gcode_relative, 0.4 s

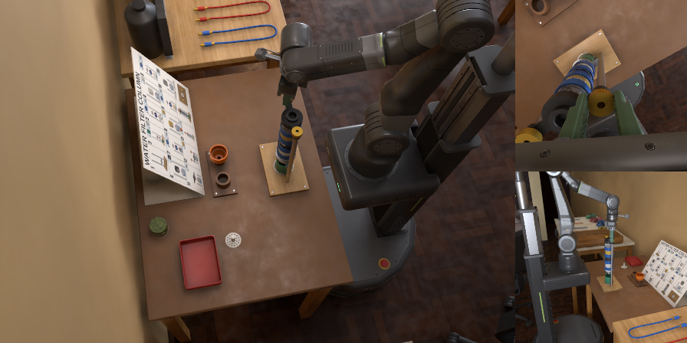R 311 -133 345, 0 0 -100, -45 -89 0, 28. Base. Camera 579 608 1499, -11 -42 -90, -98 19 3

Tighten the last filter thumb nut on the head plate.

G91 G1 X-0.5 Y0.1 Z-0.2 A0.0 B0.0 C-27.4 S19.9
